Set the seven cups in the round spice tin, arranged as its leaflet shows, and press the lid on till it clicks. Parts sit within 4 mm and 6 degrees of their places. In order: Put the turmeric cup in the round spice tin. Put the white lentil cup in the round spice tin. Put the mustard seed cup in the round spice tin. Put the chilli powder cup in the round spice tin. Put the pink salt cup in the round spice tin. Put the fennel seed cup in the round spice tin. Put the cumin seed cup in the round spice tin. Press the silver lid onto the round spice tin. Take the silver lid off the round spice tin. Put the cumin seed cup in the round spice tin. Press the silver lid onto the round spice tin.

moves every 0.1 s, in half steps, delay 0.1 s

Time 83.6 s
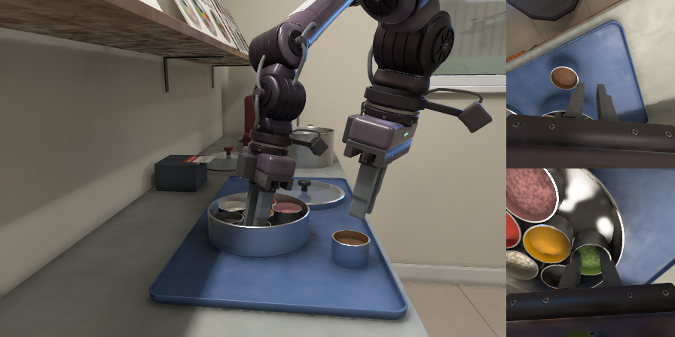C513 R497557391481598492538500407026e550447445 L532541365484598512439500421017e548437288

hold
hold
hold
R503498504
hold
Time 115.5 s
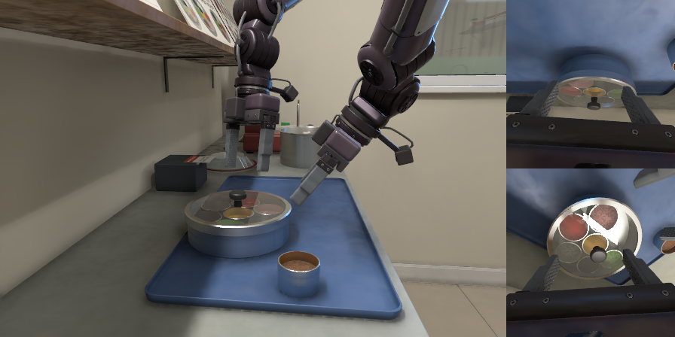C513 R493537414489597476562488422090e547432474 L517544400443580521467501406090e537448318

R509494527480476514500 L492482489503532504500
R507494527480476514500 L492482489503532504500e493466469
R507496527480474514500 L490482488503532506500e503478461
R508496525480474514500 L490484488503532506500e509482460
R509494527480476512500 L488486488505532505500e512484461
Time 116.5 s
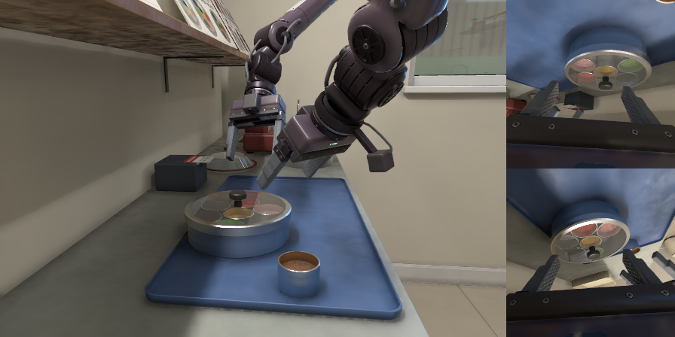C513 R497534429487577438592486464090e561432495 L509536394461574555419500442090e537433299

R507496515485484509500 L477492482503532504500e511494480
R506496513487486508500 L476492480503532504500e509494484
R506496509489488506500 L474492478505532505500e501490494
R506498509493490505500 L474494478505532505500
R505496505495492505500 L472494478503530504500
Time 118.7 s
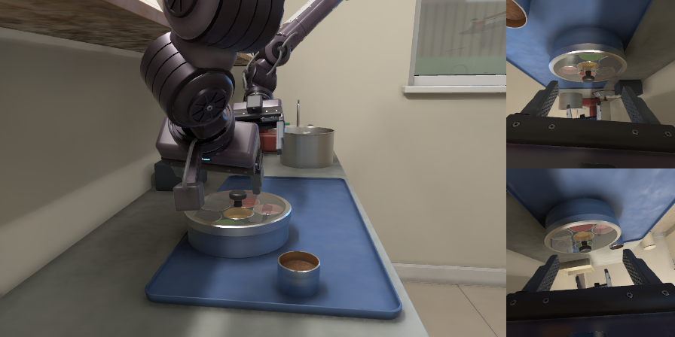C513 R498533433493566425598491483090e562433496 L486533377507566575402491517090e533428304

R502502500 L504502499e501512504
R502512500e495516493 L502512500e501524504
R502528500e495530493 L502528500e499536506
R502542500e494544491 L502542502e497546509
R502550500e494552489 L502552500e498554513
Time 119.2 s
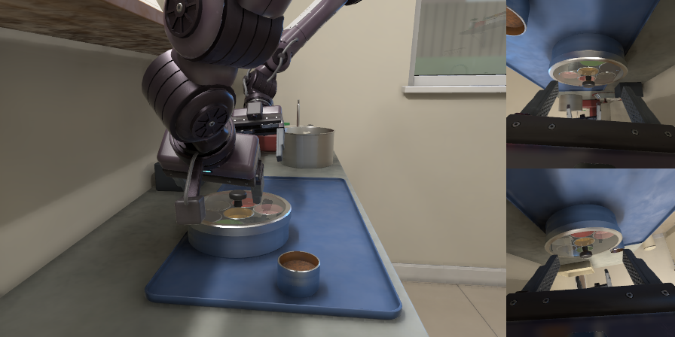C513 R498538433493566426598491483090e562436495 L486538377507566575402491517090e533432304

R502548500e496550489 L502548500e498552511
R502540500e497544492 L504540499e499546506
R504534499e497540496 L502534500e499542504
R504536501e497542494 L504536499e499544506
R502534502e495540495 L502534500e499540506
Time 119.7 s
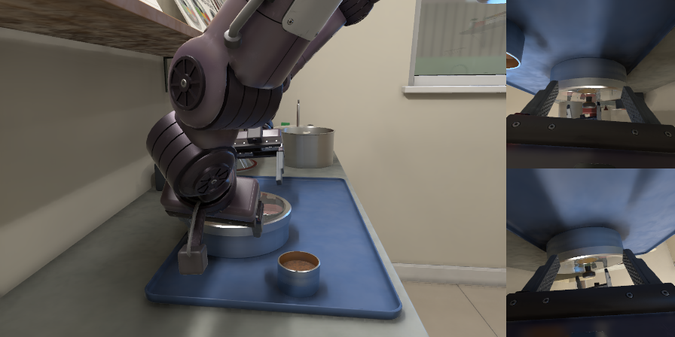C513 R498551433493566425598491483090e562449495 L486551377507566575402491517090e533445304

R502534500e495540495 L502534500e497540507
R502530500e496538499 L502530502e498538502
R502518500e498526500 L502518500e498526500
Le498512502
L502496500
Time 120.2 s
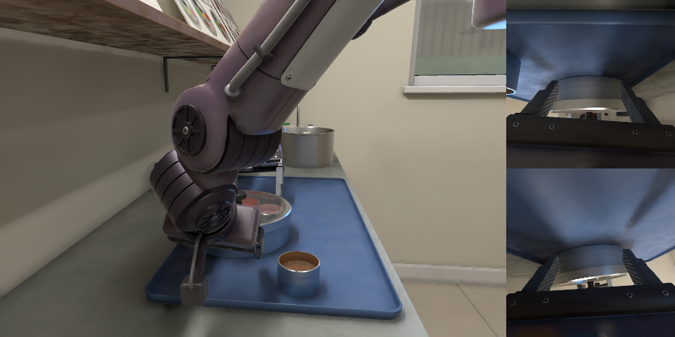C513 R498558433493566425598491482090e562458496 L486558377507566575402491517090e533454304

hold
hold
hold
R492502489 L498504511
R482504481 L494506521498502500500
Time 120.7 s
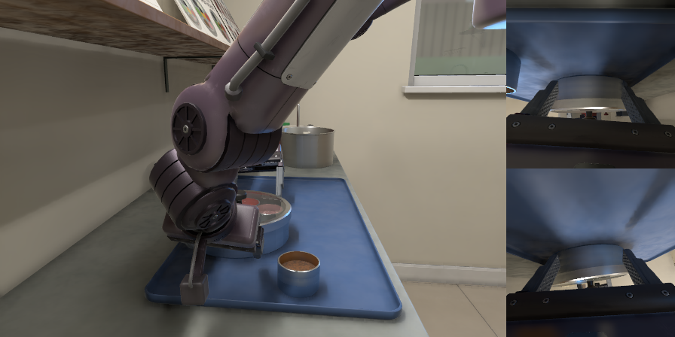C513 R497559432493566425598491482090e561458495 L485558378507566575402491517090e533454304

R486504476 L496504525
R494500479 L502500522
R499498484 L509500517
R502498487 L508498513
R502500489500498500500 L504498510500498502500
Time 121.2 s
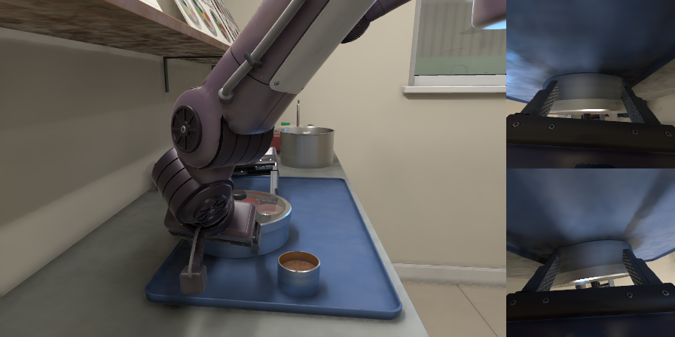C513 R495559427493566425598491483090e559460491 L485559384508567574402491518090e531455308

R501500492 L501500508
R503500491500498498500 L501500508502498502500
R506500489497496496500 L500500512503496504500
R508500486497496496500 L498498514
R509500484497496496500 L497494517503496506500
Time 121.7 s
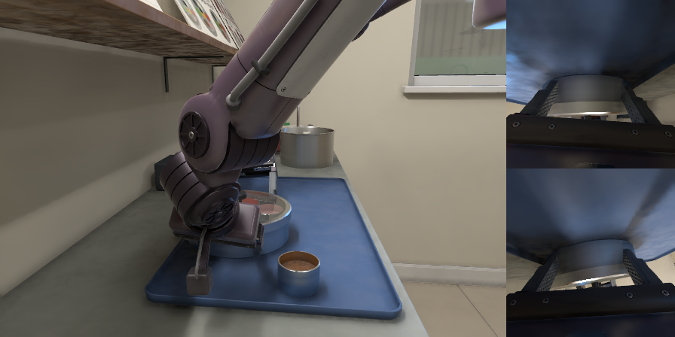C513 R494560426494566425598490483091e558460490 L486560384506567574402490516091e532456307

R509498484497494494500
R509498484 L495494517505496505500
R509498484495496497500
L495492517
hold
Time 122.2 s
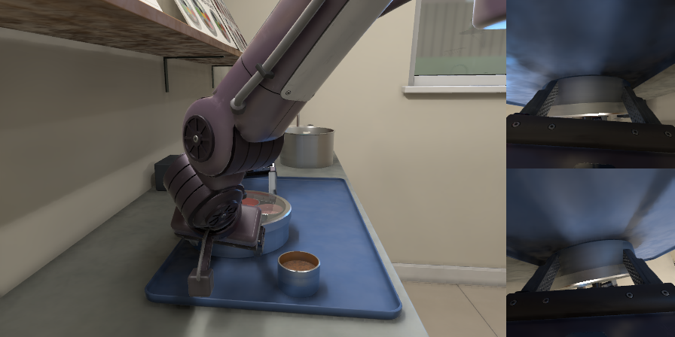C513 R494560426496566425598487483091e557461488 L486561384504566575402488517091e532456307

hold
R511494484495496497500 L495488517506500509500
R515494481493496493500 L495486515509504515500
R514492477 L495486517508502511500
R514490475 L496484523507500507500
R516490473493494497500 L496482525
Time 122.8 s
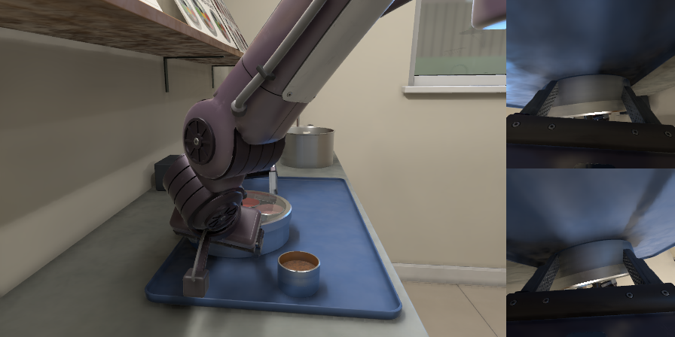C513 R494560426497565424597484482091e557461488 L485560384504565576403483519091e532456306

R515490471 L499482527507498507500
R515494471493492497500 L497484527
R515494469 L497484529509498505500
hold
hold
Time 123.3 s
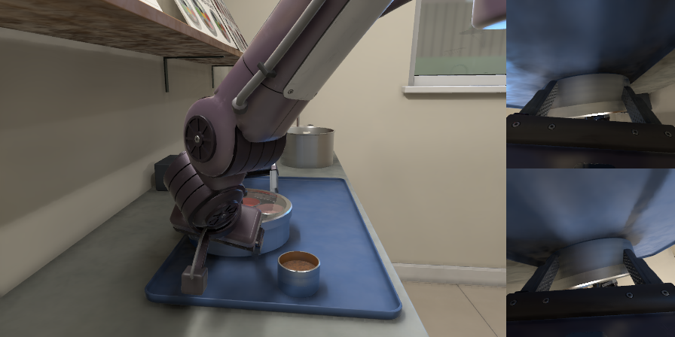C513 R495559426496565424597484481092e558461489 L485559384503565576404480521092e532456306

R513492471493492493500 L497486527507498507500
R514492473492494491500 L496486525508498509500
R512494474492494491500 L498488523508498511500
R512494476492494491500 L499488520508498511500
R510494478493494493500
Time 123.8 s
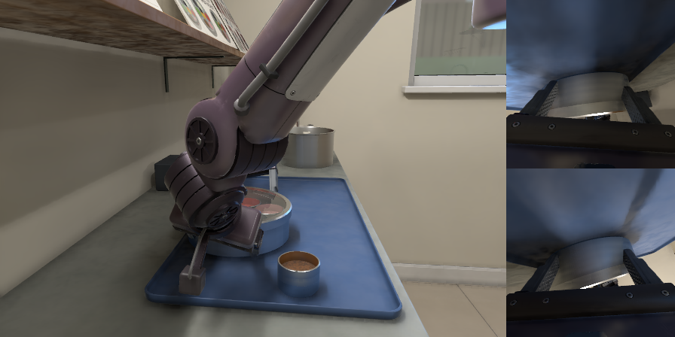C513 R495559426498565424596479481091e557461488 L485559384501564576405476521092e533456305

R510496478
hold
hold
R509498480499496504500 L501492518504498497500
R507500484500496510500 L500494514501498492500
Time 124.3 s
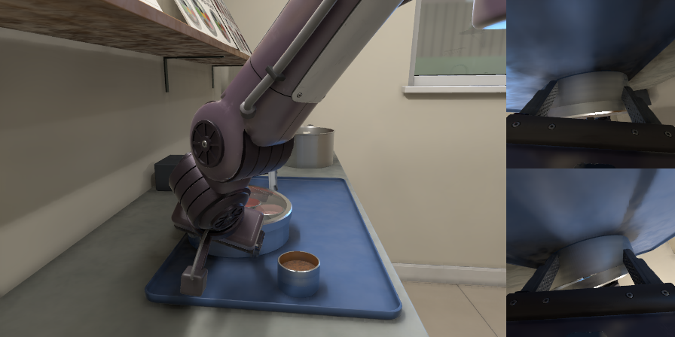C513 R495559426499564423596478481091e557461487 L485559384500564577405475521091e533456305

R506502489500496510500 L502496512500498490500
R505502493501496508500 L504498510501496492500
R504502497501498504500 L503498506501496496500
R502502502500500502500 L502500500502498498500
R503500508 L501500494500498498500
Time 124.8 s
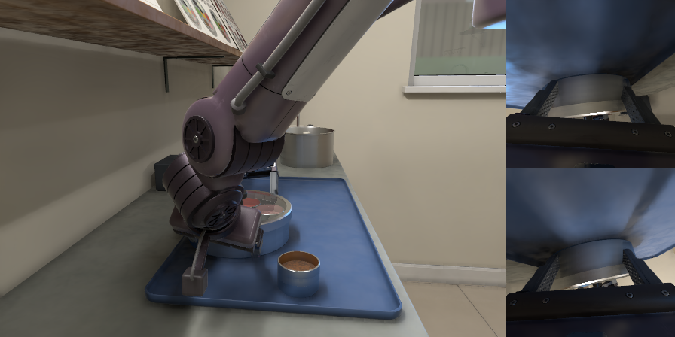C513 R495560426495566425597485480090e558461489 L485560384504566575404482520090e532456307

R505498515 L500498486
R508490523 L498490478
R508480525 L498480474
R508464523 L498464478
R507452515502500500500 L499454484
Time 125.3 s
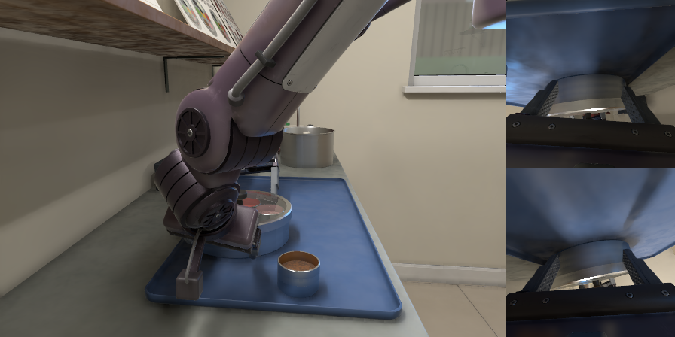C513 R496558431495566425597486480090e560459492 L484558379503566575403483519090e533455304

R501458508506506497500 L500462488498494498500
R501472504509510494460 L501478492493486495460
R500474500515516491460 L501482494488478492460e498476490
R498468498518520489460e502470512 L501478492486474490460
R499470496520522488500e495470507 L506478489486472490500
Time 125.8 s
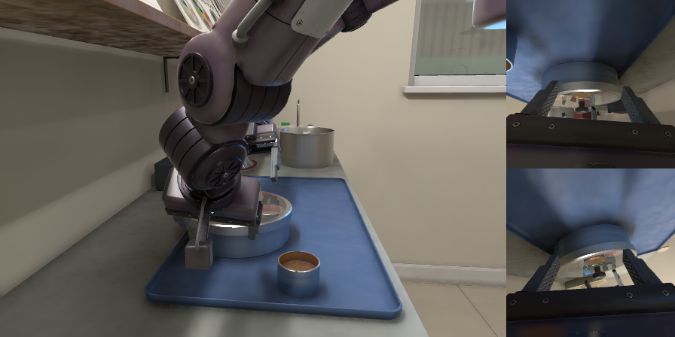C513 R495548433491573432594483470083e563452499 L484550377497571571401488508090e534447298

R501472494520522488470e492476501 L510482488486472490460
R498474490518522489500e491480495 L512484488486472490460
R498476486519522491500 L512486488486472490460
R499480482521522490500 L516488487486472488500
R497482482520522488500 L520488488486472490500
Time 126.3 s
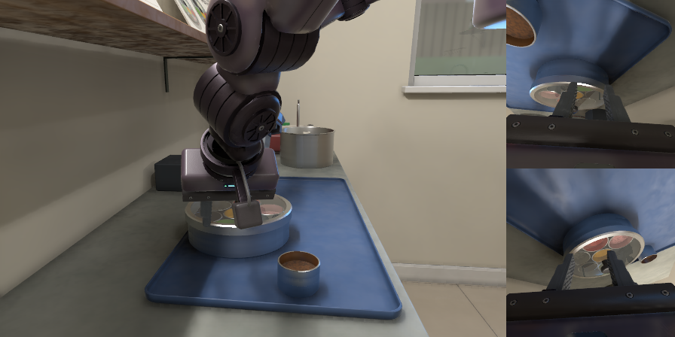C513 R495541430487585449583481447046e562445500 L486546373487580558402497482030e537441292

R496484478520522488500 L524490488484472491500
R498486476520520488500 L526494487484472491500
R497488472518520489500 L528494485486470490500
R495490470518522489500 L532496486486472490500
R497492468520522488500 L534498488486472490500
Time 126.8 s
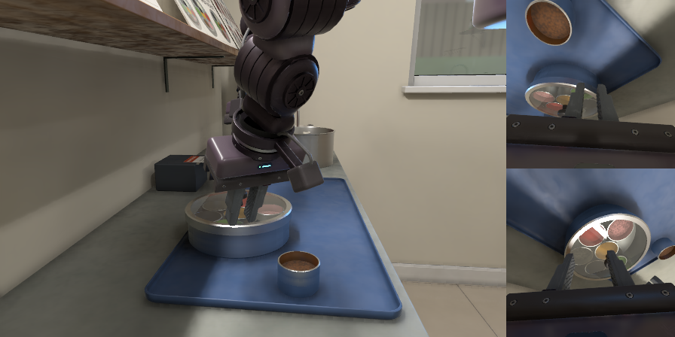C513 R493537423489595470566484426046e552442490 L493544369480589540412502453017e539438288

R496496466521522490500 L538500485486472488500
R495498462521522490500 L542502485484472489500e490492510
R497500460520522488500 L542502485484472491500e487494517
R497502458520522488500 L546504486486472490500
R494504456519522491500 L550508485486472488500
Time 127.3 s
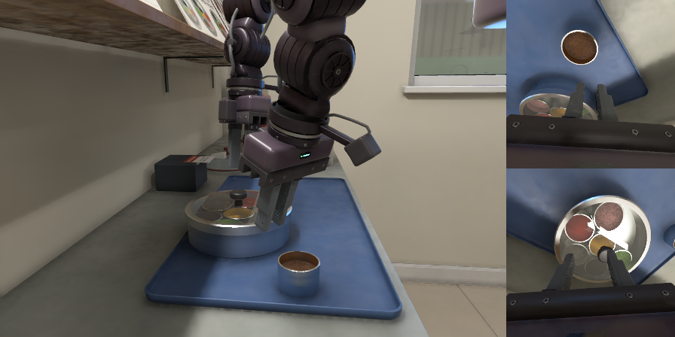C513 R491537413495599489549493413046e544442474 L503544365480595524426502433017e538436289

R497502460517518491500 L545506488488476490500
R499502470513514494500 L533504492491482493500
R501502484 L520502497
hold
R503498506500500500500 L505498503498500500500
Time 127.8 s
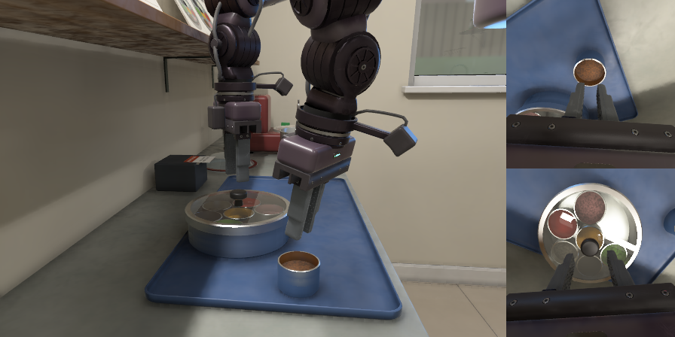C513 R490538405500600500538500407046e539443454 L511546362483598513438500421017e537438291

R503498504 L503498504
hold
hold
hold
R507516503 L502516502
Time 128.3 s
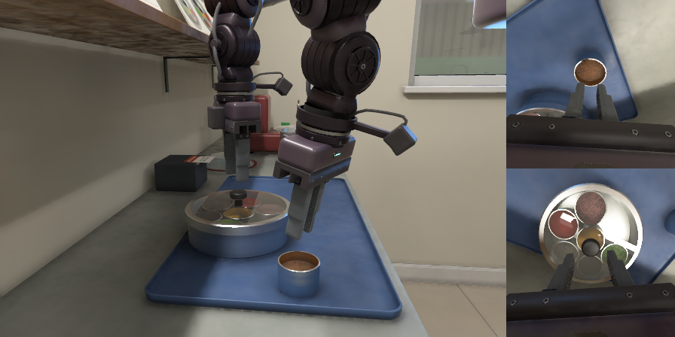C513 R490538405500600500538500407046e539443454 L511546362483598513438500421017e537438291

R507536503 L504536501
R504544501 L504544501e491518516
R502540500 L502542502
R504532501 L500534502
R505522503500500500460 L502524502500498500515
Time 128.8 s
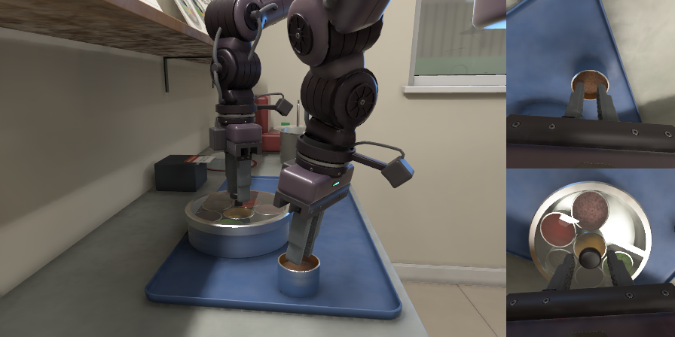C513 R490548405500600500537500407046e540448451 L511556362483598512438500421017e535442294

R504510501500500500460 L502510502
R502502502500500500460 L502502500500500500500
R502498502500500500460
R504498501498500500469 L502500502
hold
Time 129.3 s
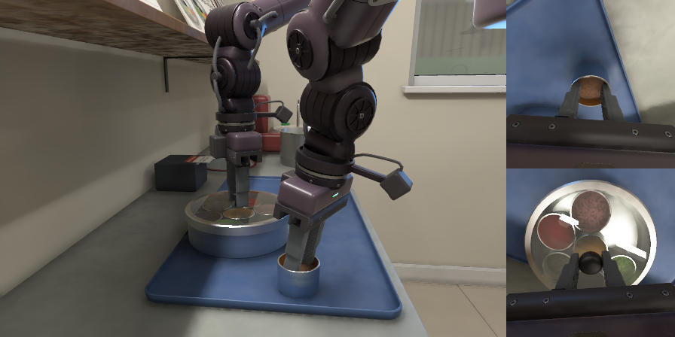C513 R490550405500600500538500407031e540450450 L511558362484598513439500421029e535444295

R504498501500500500500
hold
hold
R502494502 L502486502
R502488502e500488500 L502470502
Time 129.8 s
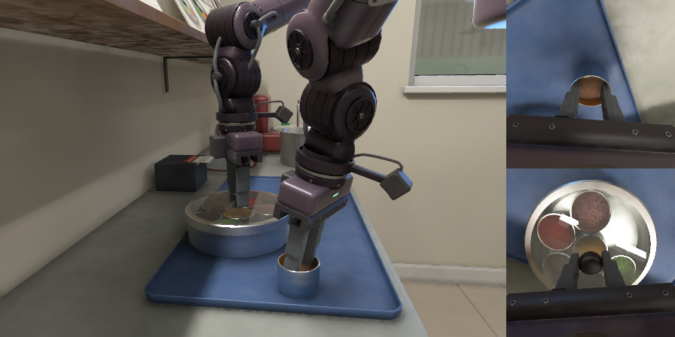C513 R490550405500600500538500407031e540450450 L511558362484598512439500421029e535444295

R504478501 L502450502
R504472501 L502438502
R505474503 L504440501e504472489
R503474504 L503452504e501476494
L500472502e498484500
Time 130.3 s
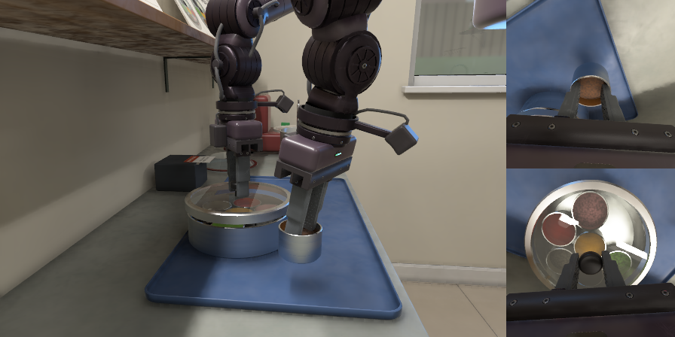C513 R490545405500600500538500407031e539447452 L512544362483598513439500421029e537438291

hold
R502498502
hold
hold
hold
R505496503
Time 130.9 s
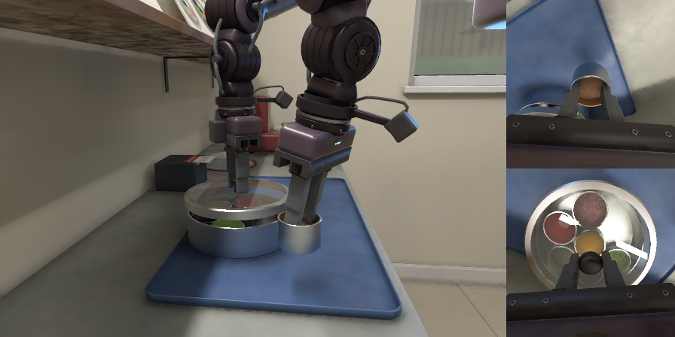C513 R490544405500600500538500407031e539446452 L511542362484598513439500421029e537436291

R505496505
hold
hold
hold
R507496515
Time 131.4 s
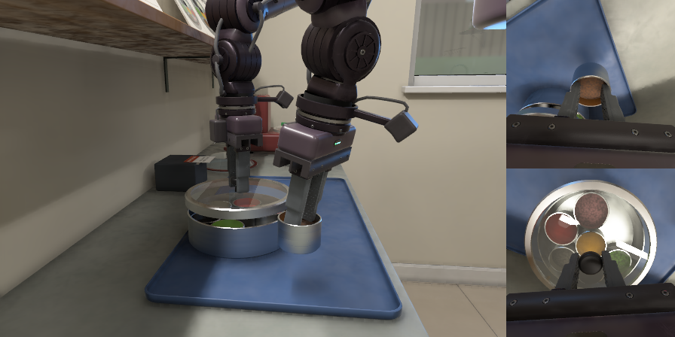C513 R490544405500600500538500407031e539446453 L511542362484598513439500421029e537436291

R510494535 L503496504
R517492564 L498494514
R523494587 L493492530
R526496601e521488588 L487492553
R526496605e525486583 L478492575
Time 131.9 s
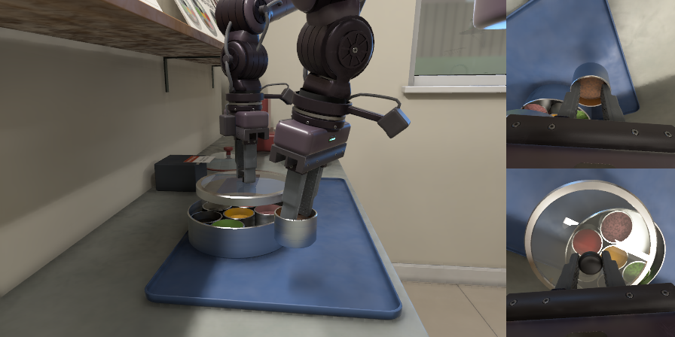C513 R495543423500600500538500407031e543444471 L509541368484598513438500421029e533436296

R526498605e530488578 L473492588
R526500603e535490573 L473494592
R524498593e533494561 L476496583
R522500581e529494548 L480500570
R516500558 L486504547
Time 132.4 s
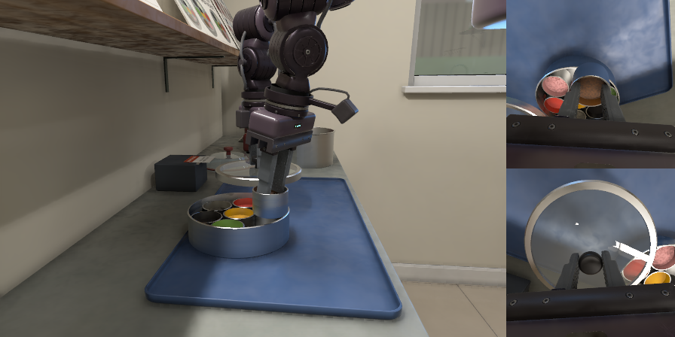C513 R501543448500600500538500407031e551441489 L503541390484598512439500421029e525438314

R510500533 L492504526
R506500511 L497502509
hold
hold
hold
